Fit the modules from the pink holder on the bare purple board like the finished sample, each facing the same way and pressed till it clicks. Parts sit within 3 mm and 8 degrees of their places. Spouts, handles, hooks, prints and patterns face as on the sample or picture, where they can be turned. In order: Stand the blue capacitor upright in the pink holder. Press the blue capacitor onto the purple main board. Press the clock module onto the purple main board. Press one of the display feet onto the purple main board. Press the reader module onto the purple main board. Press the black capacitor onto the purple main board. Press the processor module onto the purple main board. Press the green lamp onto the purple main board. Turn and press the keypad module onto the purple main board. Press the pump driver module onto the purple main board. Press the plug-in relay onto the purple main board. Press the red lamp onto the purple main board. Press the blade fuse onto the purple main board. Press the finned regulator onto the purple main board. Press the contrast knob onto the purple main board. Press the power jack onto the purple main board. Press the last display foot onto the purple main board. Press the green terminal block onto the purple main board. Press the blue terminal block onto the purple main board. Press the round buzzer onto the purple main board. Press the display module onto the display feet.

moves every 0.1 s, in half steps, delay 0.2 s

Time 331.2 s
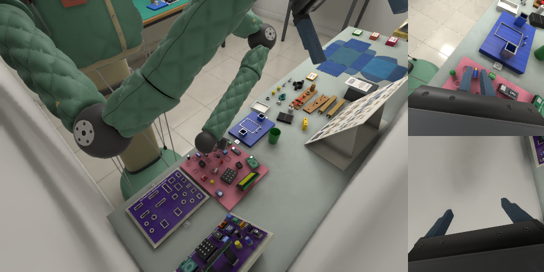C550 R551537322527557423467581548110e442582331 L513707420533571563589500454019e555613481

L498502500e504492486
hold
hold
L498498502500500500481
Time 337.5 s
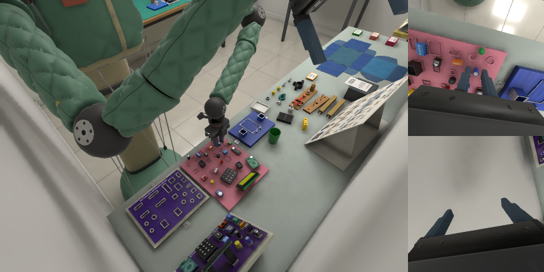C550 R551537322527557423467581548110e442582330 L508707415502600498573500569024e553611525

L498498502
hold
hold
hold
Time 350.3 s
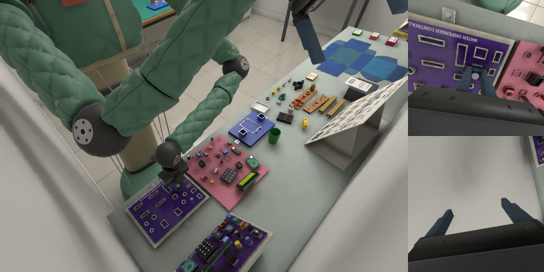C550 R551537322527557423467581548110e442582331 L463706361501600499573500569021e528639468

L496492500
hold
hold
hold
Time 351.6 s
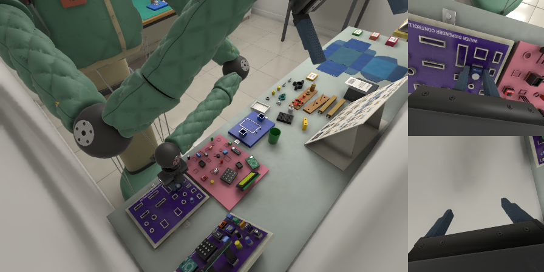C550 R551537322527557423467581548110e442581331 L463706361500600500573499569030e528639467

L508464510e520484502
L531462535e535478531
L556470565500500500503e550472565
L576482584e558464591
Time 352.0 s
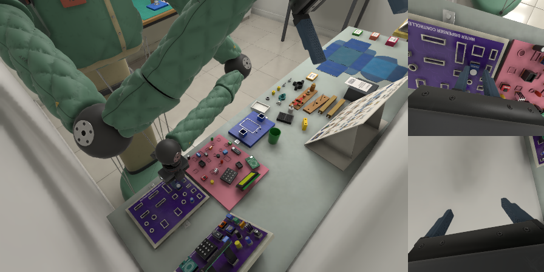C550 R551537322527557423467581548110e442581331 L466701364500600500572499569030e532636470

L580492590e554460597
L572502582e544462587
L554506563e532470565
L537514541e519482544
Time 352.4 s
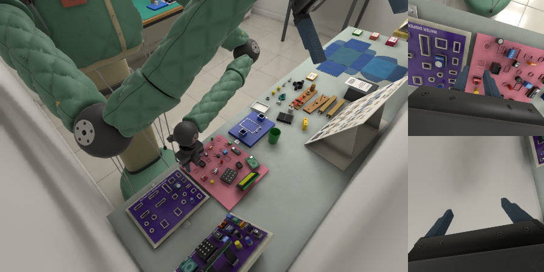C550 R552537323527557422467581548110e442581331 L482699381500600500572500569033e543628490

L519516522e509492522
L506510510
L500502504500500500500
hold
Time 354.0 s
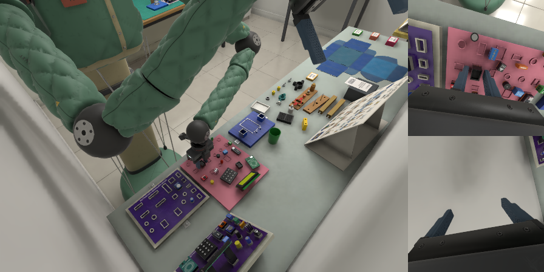C550 R551537322527557423467581548110e442582331 L488708388500600500572500569019e544628497

hold
hold
L496482500
L492464492
L479452467
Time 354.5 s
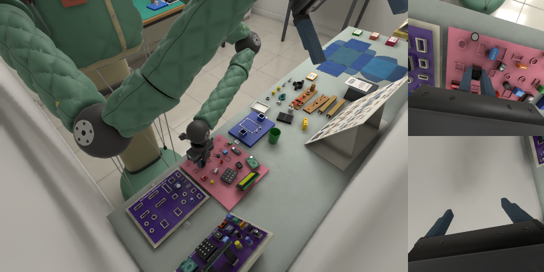C550 R551537322527557423467581548110e442582331 L488707387500600500572500569019e544628497

L464452439e490508428
L450466409e475518399
L439484389e461528383
L433494380e449530375
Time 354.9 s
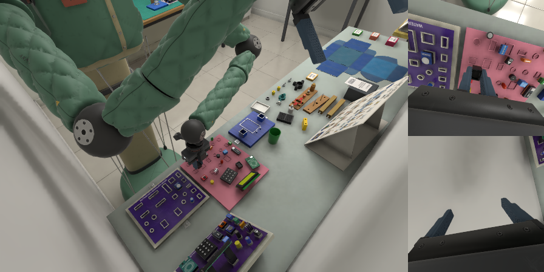C550 R551537322527557422467581548110e442581330 L482699376500600500572500569019e542629485

L433496382e443524377
L433494384e439516379
L433498386e437510384
L437498388e435506386
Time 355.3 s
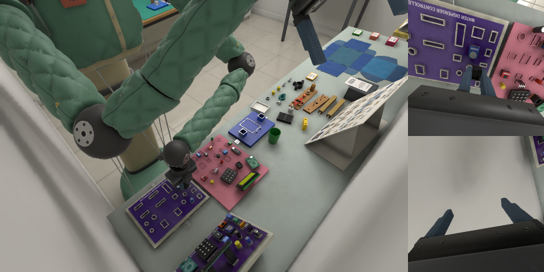C550 R551537322527557423467581548110e442581331 L468699351500600501572499569019e530635460

L444498401e439500399
L452502415
L462506433
L473512457
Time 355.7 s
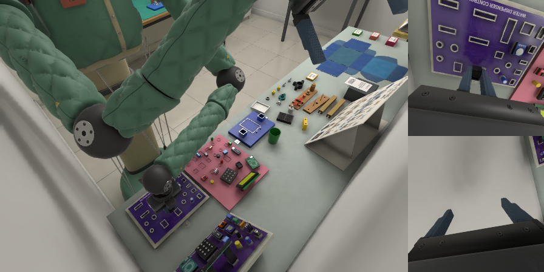C550 R551537322527557423467581548110e442581331 L457699329500600501572500569019e517635439

L485514476
L494510492
hold
L498498502
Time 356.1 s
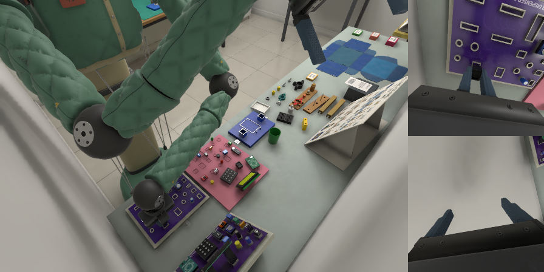C550 R551537322527557423467581548110e443581331 L453702323500600500572500569019e512636434

hold
L498498500
L498502500
L498506500
L498510502
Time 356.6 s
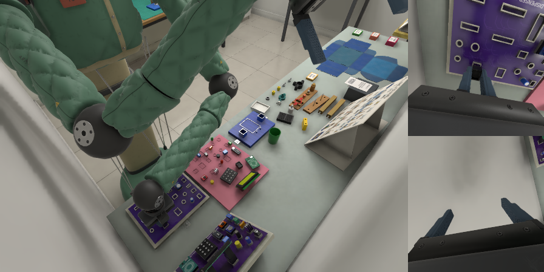C550 R551537322527557423467581548110e442581331 L453702323500600500572500569019e512636434

L498514502
L498518502
L498522502
L498532504
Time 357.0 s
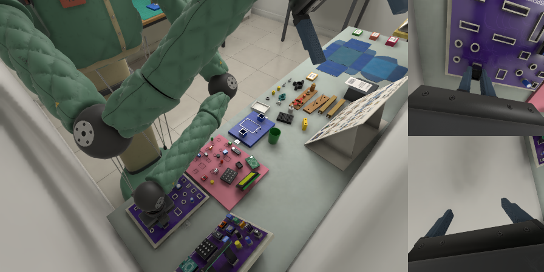C550 R551537322527557423467581548110e442581331 L453704323500600500572500569019e511637434

L498536506
L498532506
L498528506
L498518504e498500494
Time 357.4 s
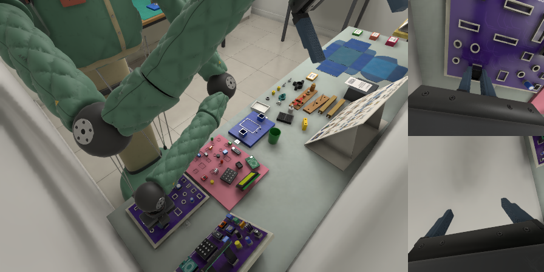C550 R551537323527557422467581548110e442581331 L453706323500600499572500569019e511637434

L498508502
L498500502
L498496502
L498494500
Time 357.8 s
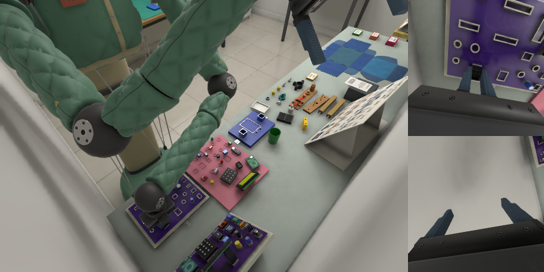C550 R551538322527557423467581548110e442582331 L453706323500600500572500569019e511637434

hold
hold
hold
L498496500500500500510
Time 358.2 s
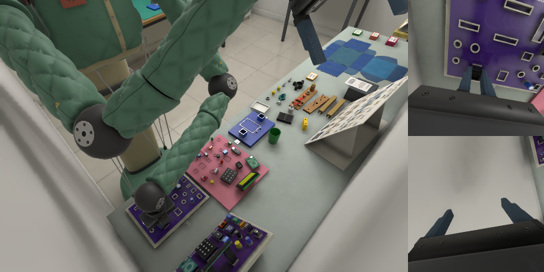C550 R551537322527557423467581548110e443581331 L453706323500600500572500569019e511637434

L498498500500500500509
hold
hold
L496498502
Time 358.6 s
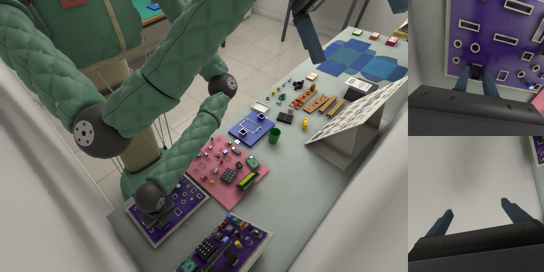C550 R551537322527557423467581548110e443581331 L453706323500600500572500569029e511637434

hold
hold
hold
L500480502
L508462508
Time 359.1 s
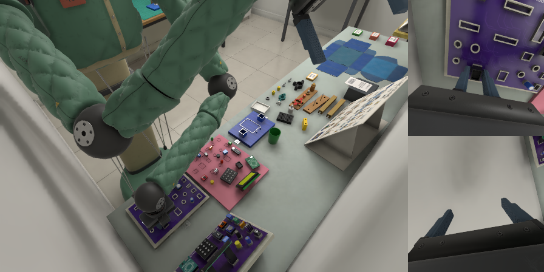C550 R551537322527557423467581548110e443581331 L453706323500600500572500569028e511637434

L537454527
L567462550500504500524e561480544
L594476570500508500500e578476566
L610488581500510500500e584474582
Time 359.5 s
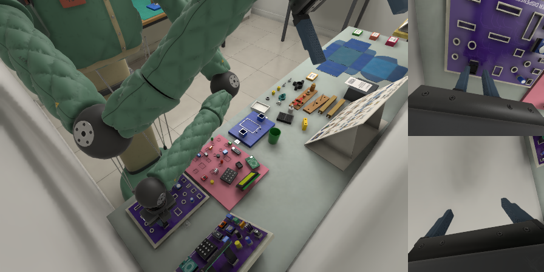C550 R551537322527557423467581548110e443581331 L458699326500600500573500569028e519634440

L616496585502510500500e578474588
L616496585502512500500e574468590
L612498583500512500500e568464588
L614498585500514498500e566460590
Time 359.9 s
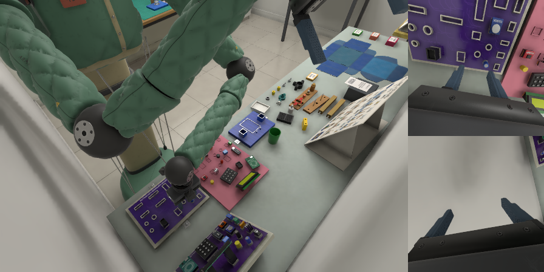C550 R552537322527557422467581548110e442581331 L481697343500600500577500563052e537629459

L614498585502514498500e560458591
L614498583502512500500e554456589
L614498583500512500500e550452589
L616498585500512500500e544450587
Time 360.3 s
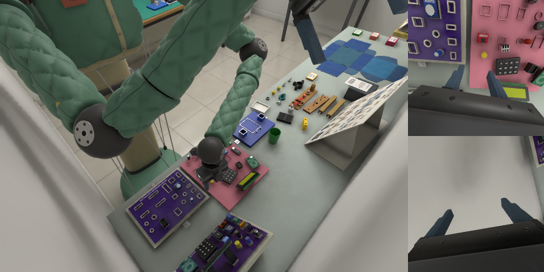C550 R551537322527557423467581548110e442581331 L506697361500600500583500555052e550620480

L610498581500512500500e536452579
L604500577502512500500e530456571
L584506562e519468554
L565514550500504500500e511478538
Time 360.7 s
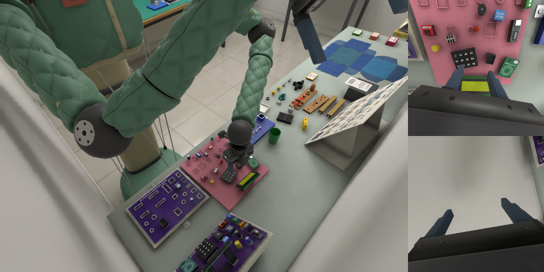C550 R551537322527557422467581548110e442582330 L530697378500600500588500548052e559609499

L539520531
L518522518
L506514506
hold
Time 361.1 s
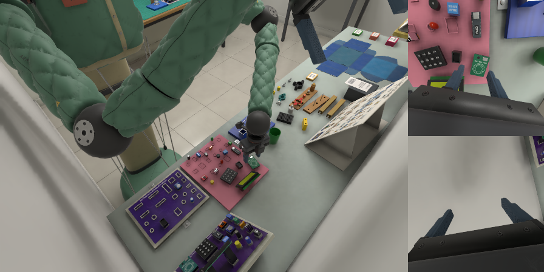C550 R551537322527557422467581548110e442582330 L543701387499600500589501545052e560606507

hold
hold
L498506502
L498516502
L498522500
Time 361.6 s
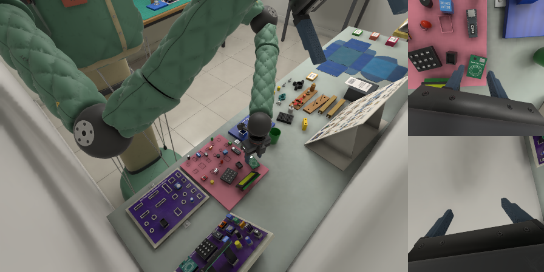C550 R551537322527557423467581548110e442582330 L544702388500600500589500545052e560606507

L498524500
L496518500
L496510500
L498504500
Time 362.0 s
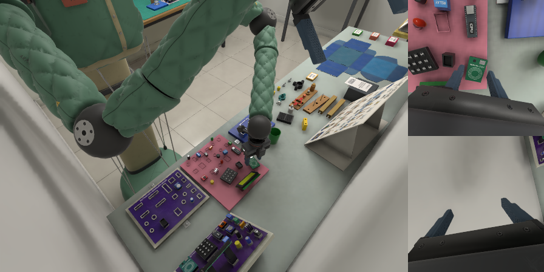C550 R551537322527557423467581548110e442582330 L544708388500600500589500545052e559608506

hold
hold
L496496500500500498460
L496496500500500498460
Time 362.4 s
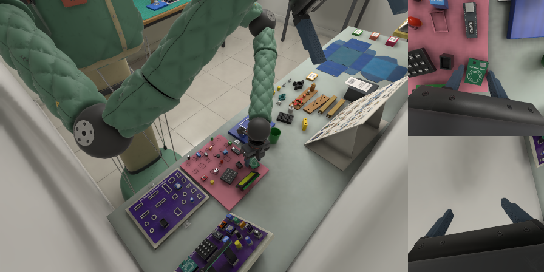C550 R551537322527557423467581548110e442582330 L544709388500600500589500545052e558609506

L496496500500500500460
L498496500500500500490
L498496500500500500490
L498496500500500500490
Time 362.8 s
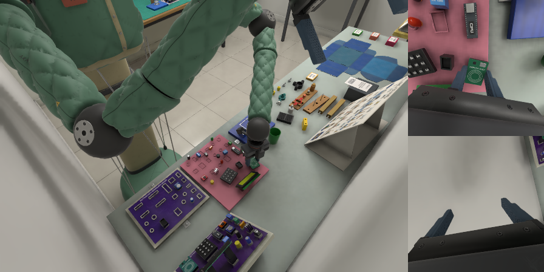C550 R551537322527557423467581548110e442582330 L544709388500600500589500545039e558609505

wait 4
L496478500
L488460496
L460444483
L427444470502498500500
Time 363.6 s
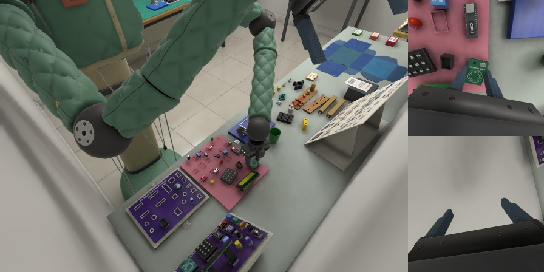C550 R551537322527557423467581548110e442582330 L543706388500600500589500545039e559607506

L397458455502494500500e489526442
L375480445500492500500e476542427
L368494441500492500500e464552421
L366496441500490500500e456556417
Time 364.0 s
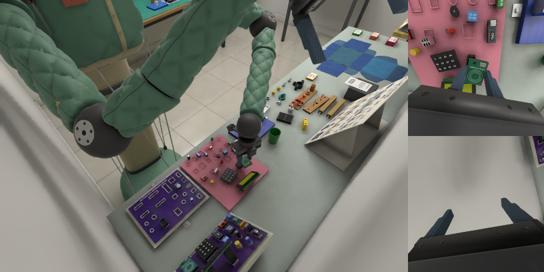C550 R551537322527557422467581548110e442582330 L527697380500600500588500548039e557612496

L367498443500488500500e450554415
L367498443500488500500e446554413
L364498441500488500500e440554409
L362498439498488500500e432552408
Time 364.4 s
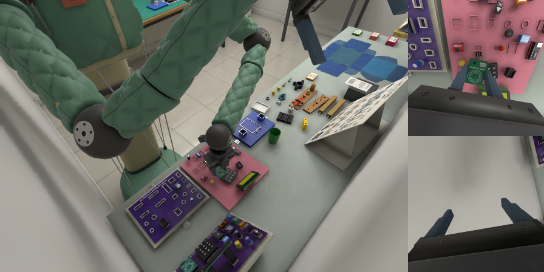C550 R551537322527557423467581548110e442581331 L499697368500600500584500554039e547623480

L366498441498490500500e428546412
L364498441500490500500e422544410
L365498443500488500500e418542408
L366496441500488500500e414538410
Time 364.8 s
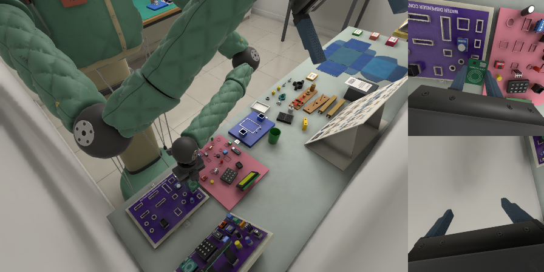C550 R551537322527557423467581548110e442581331 L471697355500600500579500561039e532634462

L373498443500490500500e412532414
L381500447498492500500e414524422
L399508457498494500500e424518436
L417514466500496500500e435512450
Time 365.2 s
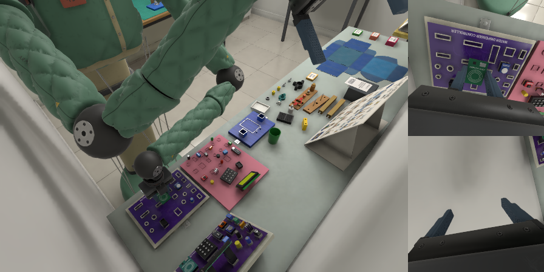C550 R551537322527557423467581548110e443581331 L444697343500600501574500567039e514641444

L447522479
L474522491
L490516498498500500500
hold
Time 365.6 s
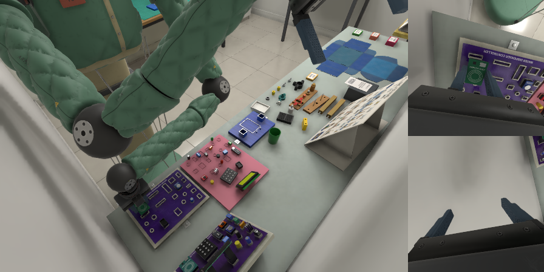C550 R551537322527557423467581548110e443581331 L430701337500600501572499569039e503643438

hold
hold
hold
hold
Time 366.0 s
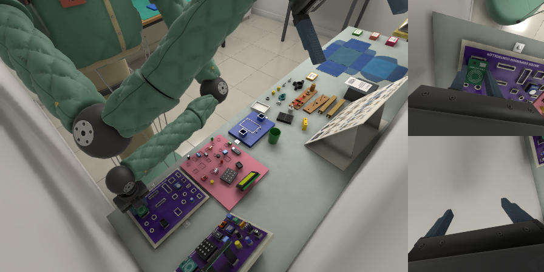C550 R551537322527557423467581548110e442581331 L429703336500600500572500569039e503644438

L498502500
L496506502
L496510502
L498512502
L498516502
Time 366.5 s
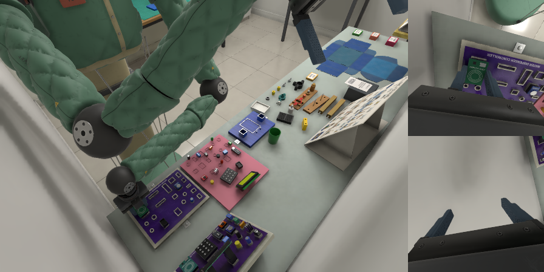C550 R551537322527557423467581548110e442581331 L429704337500600500572500569039e503644438

L500522504
L500532504
L500540506
hold
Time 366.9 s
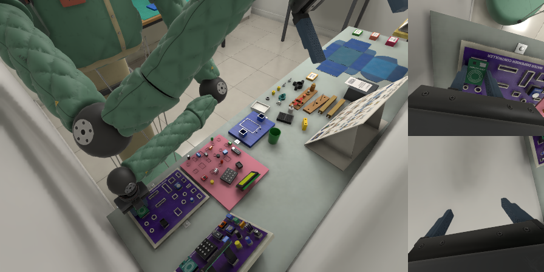C550 R551537323527557422467581548110e442581331 L429706337500600499572501569039e502644439

L500526504
L498516502
L498506502
L498498502
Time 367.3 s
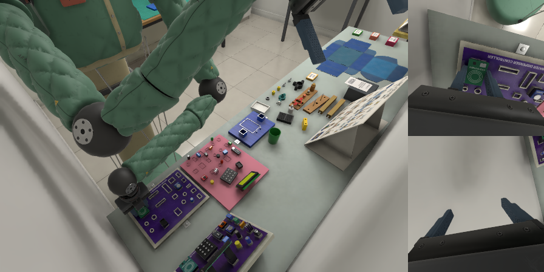C550 R551537322527557423467581548110e442582331 L429706337500600499572501569039e502645439

L498494500e504492488
L498492500
hold
hold
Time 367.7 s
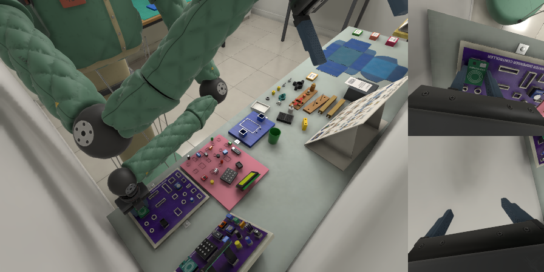C550 R551537322527557423467581548110e443581331 L429706337500600499572500569039e503644439

hold
L498496500502500500510
L498498500
hold
